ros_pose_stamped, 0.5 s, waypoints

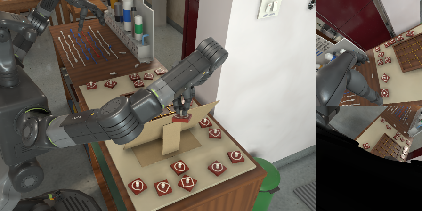R 430 -462 349, -18 -25 -95, 10 96 -27, 4, tips 15 38 124, 24 57 126, 6 56 125, -10 43 56, -22 42 51. L 468 185 414, 0 0 -100, -100 0 0, 96, tips 15 12 123, 21 -106 124, 4 -106 125, -13 -107 122, -28 -104 102. Base. Camera -90 -966 926, 51 61 -61, 77 -63 1
right_pose: {position: {x: 0.4297, y: -0.4625, z: 0.3493}, orientation: {x: -0.063, y: -0.986, z: 0.133, w: 0.085}}
right_gripper: {position: 0.0037}
right_thumb: {thumb_x: 0.0154, thumb_y: 0.0375, thumb_z: 0.1238}
right_index: {index_x: 0.0240, index_y: 0.0569, index_z: 0.1257}
right_middle: {middle_x: 0.0056, middle_y: 0.0555, middle_z: 0.1247}
right_ring: {ring_x: -0.0101, ring_y: 0.0434, ring_z: 0.0556}
right_little: {little_x: -0.0221, little_y: 0.0420, little_z: 0.0509}
left_pose: {position: {x: 0.4682, y: 0.1851, z: 0.4138}, orientation: {x: 0.707, y: -0.707, z: -0.001, w: 0.001}}
left_gripper: {position: 0.0960}
left_thumb: {thumb_x: 0.0150, thumb_y: 0.0120, thumb_z: 0.1231}
left_index: {index_x: 0.0211, index_y: -0.1057, index_z: 0.1242}
left_middle: {middle_x: 0.0040, middle_y: -0.1062, middle_z: 0.1253}
left_ring: {ring_x: -0.0125, ring_y: -0.1069, ring_z: 0.1215}
left_little: {little_x: -0.0281, little_y: -0.1044, little_z: 0.1022}
base: {forward: 0.0000, left: 0.0000, turn_left: 0.000}

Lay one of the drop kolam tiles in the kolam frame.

right_pose: {position: {x: 0.3729, y: -0.3582, z: 0.3699}, orientation: {x: 0.035, y: -0.982, z: 0.149, w: 0.109}}
right_gripper: {position: 0.0000}
right_thumb: {thumb_x: 0.0172, thumb_y: 0.0526, thumb_z: 0.1186}
right_index: {index_x: 0.0216, index_y: 0.0468, index_z: 0.1217}
right_middle: {middle_x: 0.0055, middle_y: 0.0487, middle_z: 0.1216}
right_ring: {ring_x: -0.0104, ring_y: 0.0430, ring_z: 0.0555}
right_little: {little_x: -0.0217, little_y: 0.0420, little_z: 0.0511}
left_pose: {position: {x: 0.4682, y: 0.1858, z: 0.4134}, orientation: {x: 0.707, y: -0.707, z: -0.001, w: 0.002}}
base: {forward: 0.0001, left: 0.0000, turn_left: 0.000}
